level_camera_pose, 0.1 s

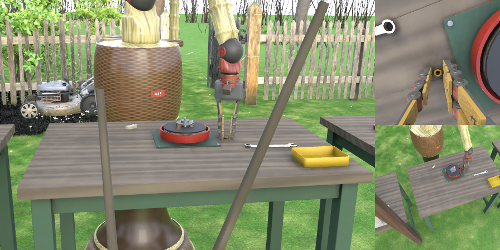R 141 434 1481, -1 100 0, -99 -1 13, 21. Base. Camera 455, 0 27 96, 100 -2 0
R535609620499600500401499513021 B500500500

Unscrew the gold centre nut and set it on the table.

R535604620500600500401500514021
